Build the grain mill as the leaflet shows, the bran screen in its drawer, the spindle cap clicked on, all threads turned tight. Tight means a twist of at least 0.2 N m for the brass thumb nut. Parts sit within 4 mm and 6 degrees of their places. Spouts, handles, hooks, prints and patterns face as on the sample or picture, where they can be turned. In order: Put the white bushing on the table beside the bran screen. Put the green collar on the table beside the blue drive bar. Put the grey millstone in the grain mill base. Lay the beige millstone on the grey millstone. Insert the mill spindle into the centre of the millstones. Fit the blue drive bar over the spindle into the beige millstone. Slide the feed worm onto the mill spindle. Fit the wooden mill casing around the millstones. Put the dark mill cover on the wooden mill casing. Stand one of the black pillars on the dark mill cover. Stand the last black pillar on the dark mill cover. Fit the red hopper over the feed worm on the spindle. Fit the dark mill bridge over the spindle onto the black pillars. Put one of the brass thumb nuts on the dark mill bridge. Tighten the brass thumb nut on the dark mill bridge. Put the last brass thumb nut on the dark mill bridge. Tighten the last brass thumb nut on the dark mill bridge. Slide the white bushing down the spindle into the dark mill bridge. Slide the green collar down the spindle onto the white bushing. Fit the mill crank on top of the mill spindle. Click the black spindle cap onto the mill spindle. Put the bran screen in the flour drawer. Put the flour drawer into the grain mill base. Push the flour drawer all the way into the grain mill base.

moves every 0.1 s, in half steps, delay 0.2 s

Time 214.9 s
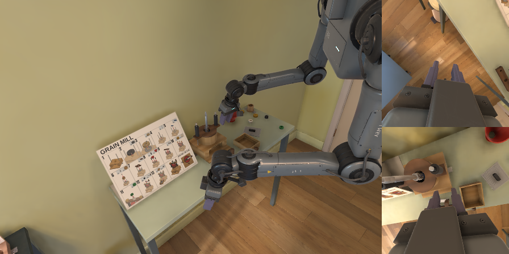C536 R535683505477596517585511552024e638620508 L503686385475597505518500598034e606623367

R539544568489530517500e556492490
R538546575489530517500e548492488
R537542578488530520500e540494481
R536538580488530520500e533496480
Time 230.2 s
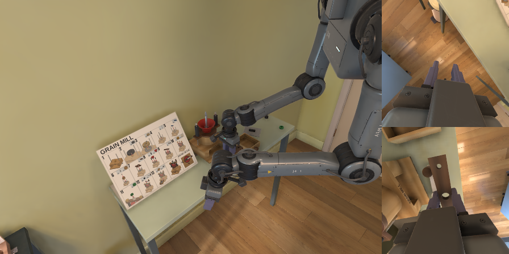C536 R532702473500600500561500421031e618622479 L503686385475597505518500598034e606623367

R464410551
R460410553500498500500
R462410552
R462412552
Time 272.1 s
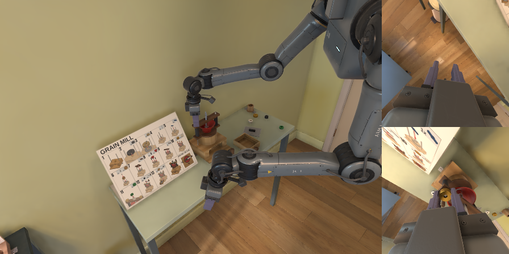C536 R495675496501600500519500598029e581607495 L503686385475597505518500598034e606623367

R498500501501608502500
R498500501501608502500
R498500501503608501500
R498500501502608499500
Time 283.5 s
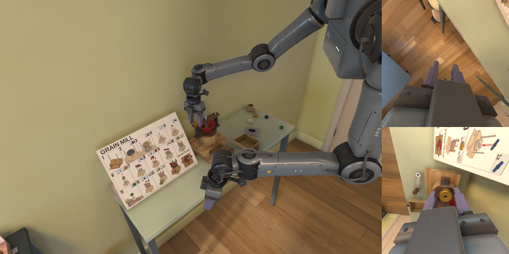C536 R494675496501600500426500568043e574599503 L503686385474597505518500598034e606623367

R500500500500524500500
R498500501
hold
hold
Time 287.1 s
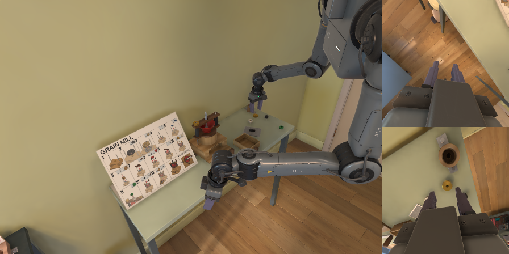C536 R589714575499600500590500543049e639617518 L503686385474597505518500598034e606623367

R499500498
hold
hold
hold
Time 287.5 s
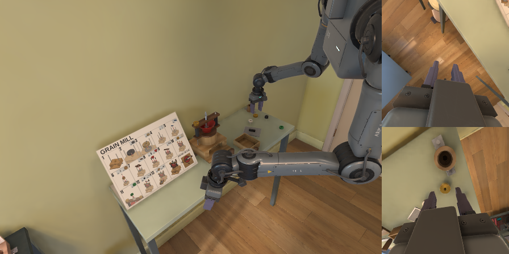C536 R589715575499600501591500542049e639617518 L503686385474597505518500598034e606623367

R500510500
R499522498499500498500
R498530501
R498532501
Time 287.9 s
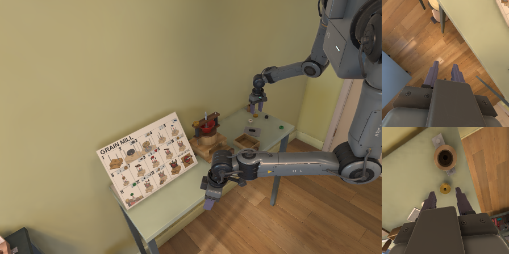C536 R589718575500600500591500542049e638616519 L503686385474597505518500598034e606623367

R500528500
R500522500
hold
R500504500
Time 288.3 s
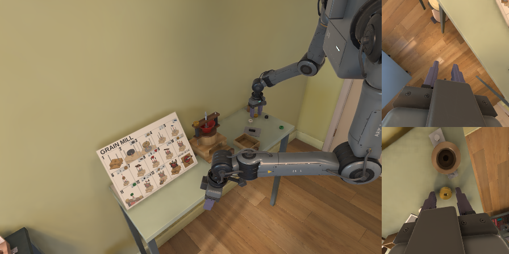C536 R589724575500600500591500542049e634616521 L503686385474597505518500598034e606623367

hold
R500500500500500500469
hold
hold
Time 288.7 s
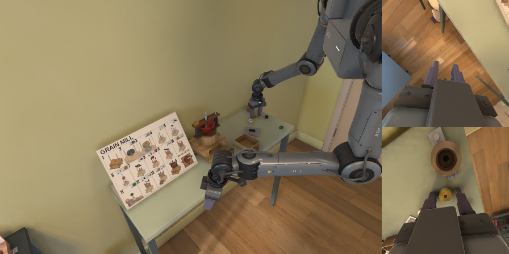C536 R589724575500600500591500542049e634616521 L503686385474597505518500598034e606623367

hold
hold
hold
hold
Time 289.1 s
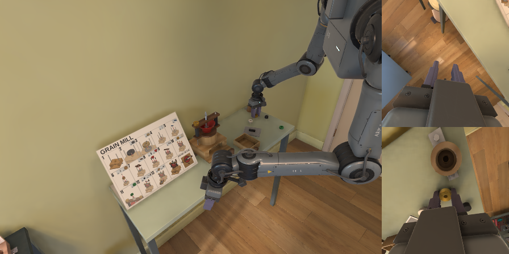C536 R589724575500600500591500542029e634616521 L503686385474597505518500598034e606623367

hold
R499484498
R498466496
R490454485501500502500
R474452469503500505500
R456468444506500506500
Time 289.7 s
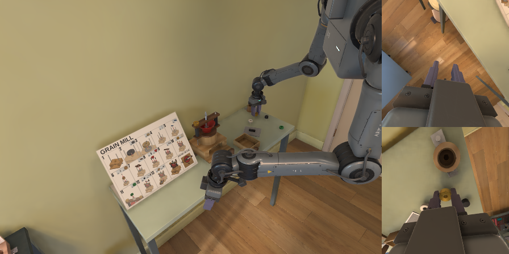C536 R588718574500600501591500542029e638617518 L503686385475597505518500598034e606623367

R441486425508498507500
R433494418511498508500
R433492418512500510500
R434480420510500510500
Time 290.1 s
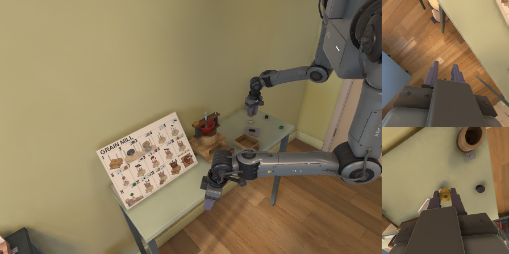C536 R576713559495600507590502543029e642620507 L503686385474597505518500598034e606623367

R434466424507498510500
R437450434505498504500
R443436440
R446426445
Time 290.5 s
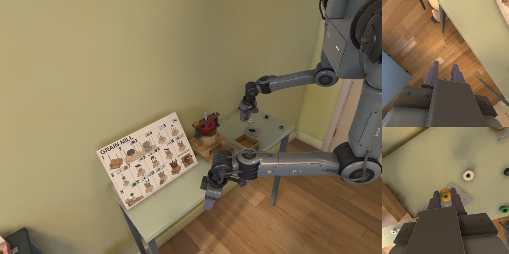C536 R562706542489598513590504544029e645621500 L503686385474597505518500598034e606623367

R448420450
R450418454
R449418455
R449420452
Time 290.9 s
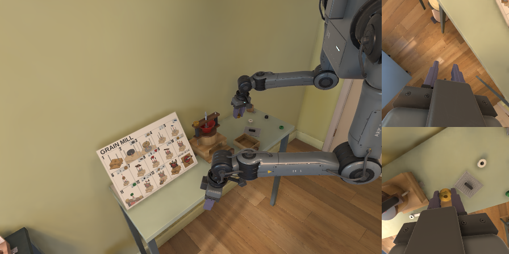C536 R550688531489598513590504544029e641622495 L503686385474597505518500598034e606623367

R446422454
R436434462495500496500
R424452468491502491500
R417478481485502490500
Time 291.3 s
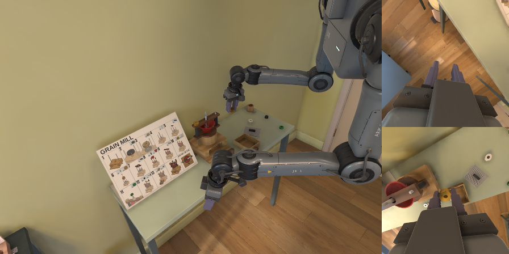C536 R538671521490599512590504544029e631623493 L503686385475597505518500598034e606623367

R423502491484502486500
R445514495487502489500
R468516499493500495500
R489514501
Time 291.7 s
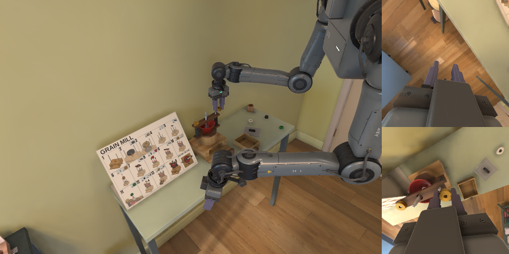C536 R522670518499600501591500542029e609620492 L503686385474597505518500598034e606623367

hold
hold
hold
hold
R501502502
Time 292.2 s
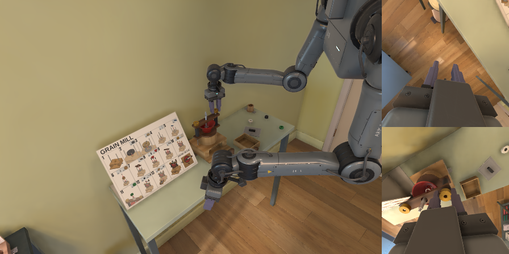C536 R520672518500600500591500542029e607620492 L503686385474597505518500598034e606623367

R501504502
R502508499500502500500
R502510499
R500508500
hold
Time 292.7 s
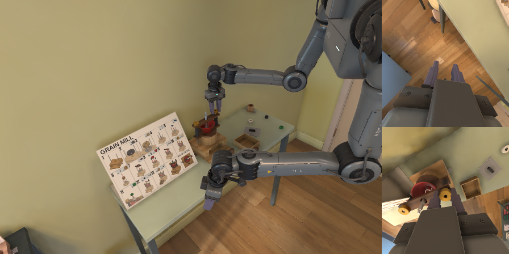C536 R521673518500600500591500542029e607620492 L503686385474597505518500598034e606623367

hold
R500498500500516500500
R500498500500540500500
R500498500500570500500
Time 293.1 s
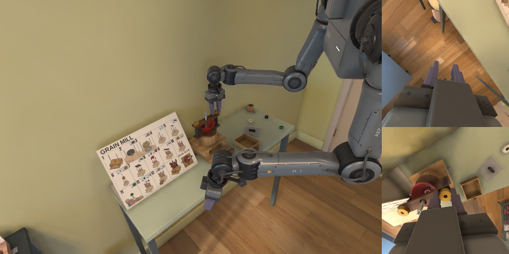C536 R521674518500600500593500537029e607620492 L503686385474597505518500598034e606623367

R500500500500594500500
R501500502500604500500
R501500502500606500500
R501500502500606500500
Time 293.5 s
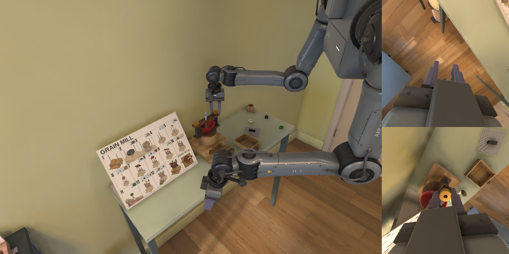C536 R521674518500600500596500472029e608620493 L503686385474597505518500598034e606623367

R500500500500606500500
R500500500500606500500
R500500500500608500500e495500503
R500500500500608500500
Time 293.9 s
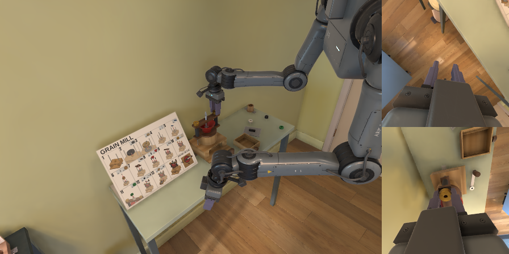C536 R520674518500600500545500411029e606619494 L503686385474597505518500598034e606623367

R500500500500606500500
R500500500500606500500
R500500500500602500500e472488506
R500500500500578500500
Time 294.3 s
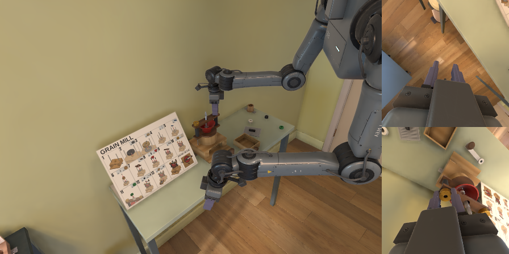C536 R520674518500600500465500406029e604619495 L503686385474597505518500598034e606623367

R500500500500550500500e471488502
R500498500500524500500
R500498500500508500500
hold
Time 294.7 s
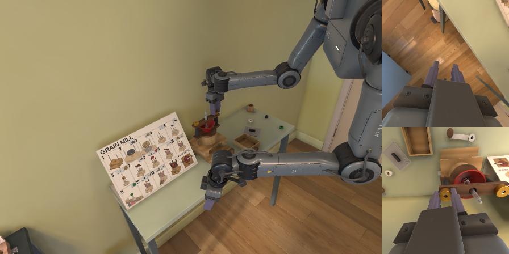C536 R521674518500600500429500429029e598616496 L503686385474597505518500598034e606623367

hold
R500500500500474500510
R500500500500446500500
R500500500500422500500
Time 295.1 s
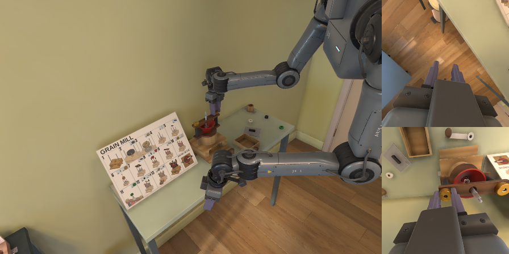C536 R521674518500600500434500425029e599616495 L503686385474597505518500598034e606623367

R500500500500402500500
R500500500500392500500
R501500502500392500500
R501500502500392500500
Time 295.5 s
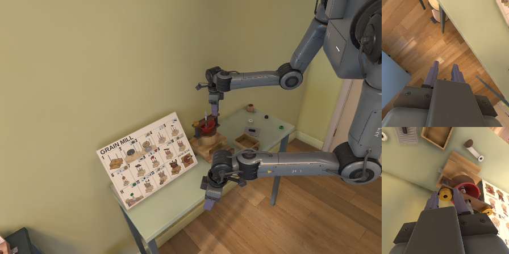C536 R520674518500600500499500400039e603618495 L503686385474597505518500598034e606623367

R502500499500392500500
R499498498500392500500
R500500500500394500500
R500500500498394501500
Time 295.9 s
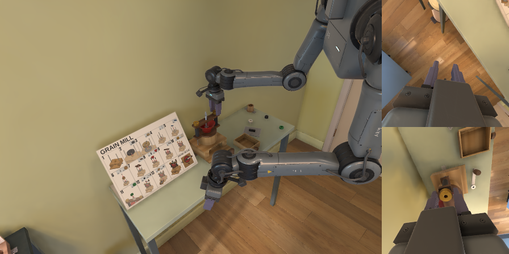C536 R521674518500600501574500432039e606619494 L503686385474597505518500598034e606623367

R500500500498392501500
R500500500500392500500
R500500500500392500500
R500500500500392500500
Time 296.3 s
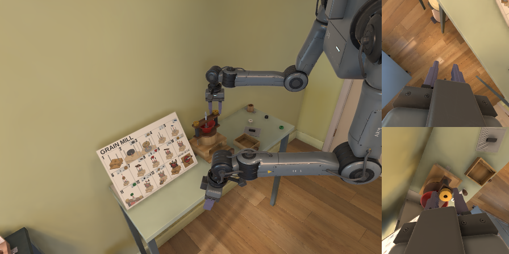C536 R521674518500600500600500509039e608620493 L503686385474597505518500598034e606623367

R500500500500392500500
R500500500500392500500
R500500500500392500500
R500500500500394500500
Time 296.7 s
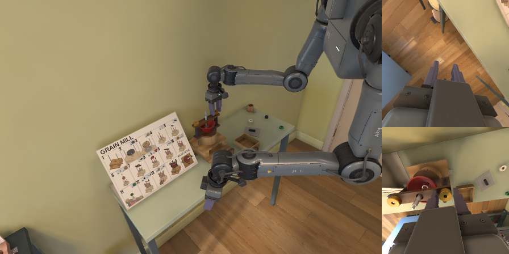C536 R521674518500600500560500580039e607620493 L503686385474597505518500598034e606623367

R500500500500394500500
R500500500500392500500
R500500500500392500500e474490507
R500500500502392499500
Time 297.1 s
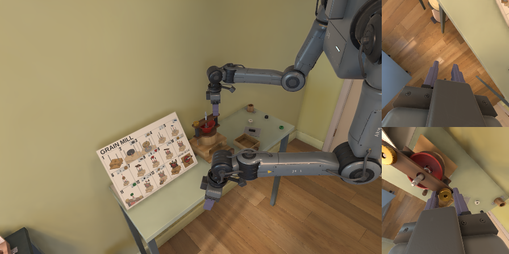C536 R521674518499600500482500598039e605619493 L503686385474597505518500598034e606623367

R498498501502392499500
R500500500499392498500
R500500500499396498500
R500500500500414500500e489496506
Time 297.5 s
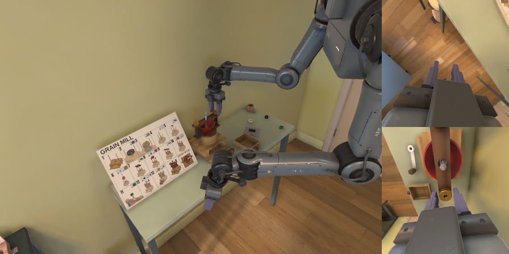C536 R521674518500600500415500552039e599617495 L503686385474597505518500598034e606623367

R500500500500442500481e502502499
R501500497500492500500
R500500500500540500500
R500502500500576500500
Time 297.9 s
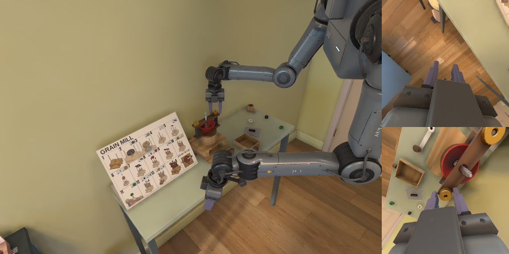C536 R521674518500600500401500514039e598616496 L503686385474597505518500598034e606623367

R500500500500598500500
R500500500500606500500
R500500500500610500500
R500500500500610500500
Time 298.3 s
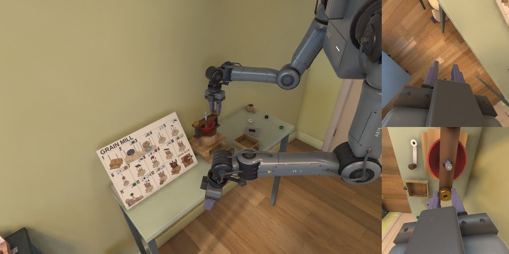C536 R521674518500600500432500574029e602618494 L503686385474597505518500598034e606623367

R500500500500608500500
R500500500500608500500
R498500501500608500500
R498500501501608502500
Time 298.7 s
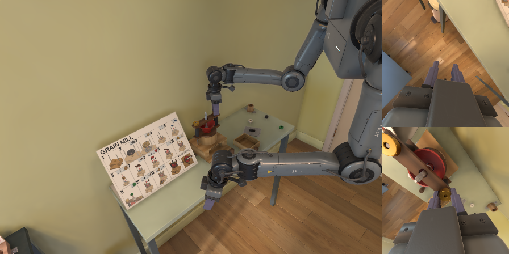C536 R521674518500600500510500599029e606619493 L503686385474597505518500598034e606623367

R498500501501608502500
R498500501500608500500
R498500501500608500500
R498500501500608500500
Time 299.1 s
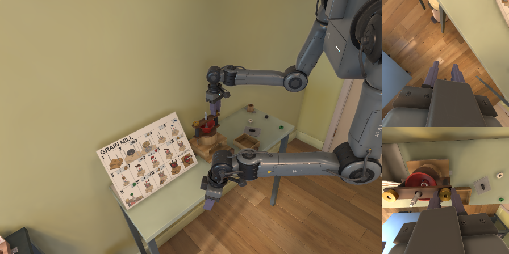C536 R521674518500600500580500559029e607620493 L503686385474597505518500598034e606623367

R499500503500606500500
R501500502500608500500
R501500502500608500500
R501500502500608500500
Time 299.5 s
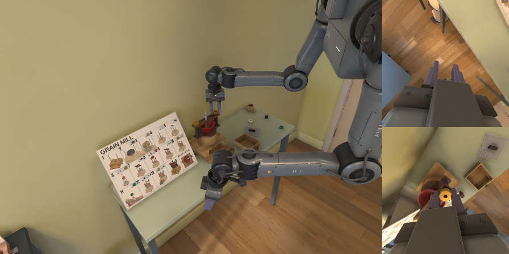C536 R521674518500600500598500480029e607620494 L503686385474597505518500598034e606623367

R501500502500608500500
R501500502500608500500
R501500502500608500500
R501500502500608500500
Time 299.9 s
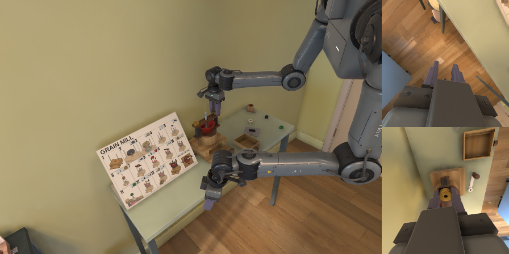C536 R520674518500600500551500414029e604619495 L503686385474597505518500598034e606623367

R501500502500608500500
R500500500500608500500e480492501
R500500500500604500500
R502500499500586500500
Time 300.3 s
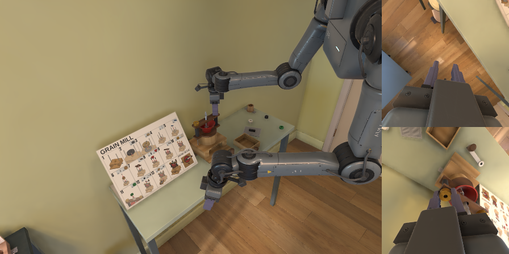C536 R520674518500600500471500404029e599617495 L503686385474597505518500598034e606623367

R502500499500562500500e491496500
R502500499500534500500
hold
hold
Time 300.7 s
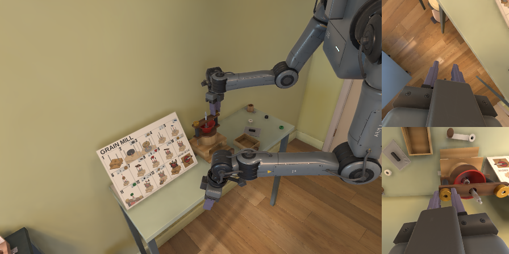C536 R520674518500600500429500430029e596616495 L503686385474597505518500598034e606623367

R502500499500480500510
R502500499500458500500
R502500499500428500500
R502500499500402500500
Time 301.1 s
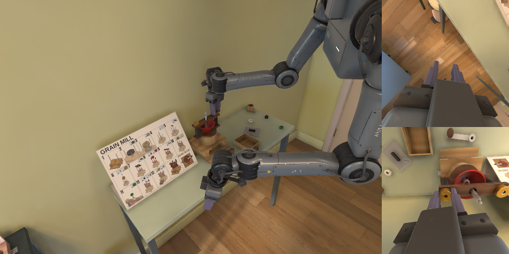C536 R520674518500600500439500421030e597616495 L503686385474597505518500598034e606623367

R501500502500392500500
R498498501500392500500
R500500500500392500500
R500500500500392500500
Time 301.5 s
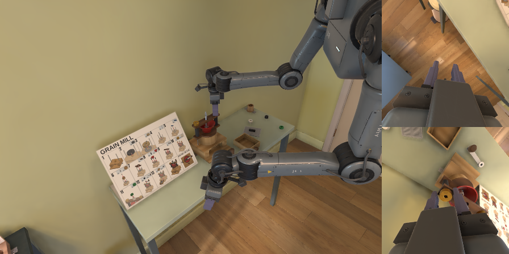C536 R521674518500600500513500401039e602618495 L503686385474597505518500598034e606623367

R500500500500392500500
R500500500498394501500
R500500500498394501500
R500500500500392500500
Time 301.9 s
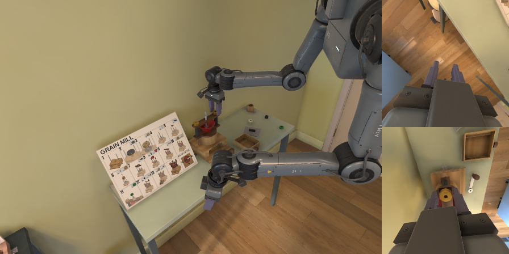C536 R521674518500600500582500443039e606619494 L503686385474597505518500598034e606623367

R499500498500392500500
R500500500500392500500
R500500500500392500500
R500500500500394500500
